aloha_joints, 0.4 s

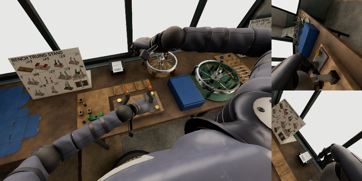R joints 81 75 -87 131 46 -53 55, 501 -241 378, 21 6 -98, 94 25 21, 35, tips 15 12 125, 15 81 125, 6 43 74, -10 40 66, -21 39 60. L joints 37 4 -87 87 22 -42 -23, 378 -198 102, 50 -12 -86, 24 97 1, 3, tips 17 -34 124, 17 -58 126, 7 -45 62, -10 -43 56, -22 -42 51. Torso joints 826. Base. Head -27 57. Camera 113 -32 774, 49 -25 -84, -45 -89 0
[0.650, 0.069, -1.522, 1.519, 0.377, -0.730, -0.410, 0.03, 0.017, -0.034, 0.124, 0.017, -0.058, 0.126, 0.007, -0.045, 0.062, -0.010, -0.043, 0.056, -0.022, -0.042, 0.051, 1.419, 1.302, -1.515, 2.278, 0.811, -0.926, 0.963, 0.37, 0.015, 0.012, 0.125, 0.015, 0.081, 0.125, 0.006, 0.043, 0.074, -0.010, 0.040, 0.066, -0.021, 0.039, 0.060, 0.826, 0.000, 0.000, 0.000, -0.470, 0.991]

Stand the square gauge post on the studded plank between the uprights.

[0.646, 0.066, -1.522, 1.519, 0.371, -0.733, -0.407, 0.00, 0.020, -0.062, 0.112, 0.021, -0.030, 0.112, 0.007, -0.045, 0.062, -0.010, -0.043, 0.055, -0.022, -0.042, 0.051, 1.419, 1.302, -1.515, 2.278, 0.811, -0.926, 0.963, 0.36, 0.015, 0.012, 0.124, 0.015, 0.081, 0.125, 0.006, 0.044, 0.073, -0.010, 0.040, 0.066, -0.021, 0.039, 0.060, 0.826, 0.000, 0.000, 0.000, -0.468, 0.991]
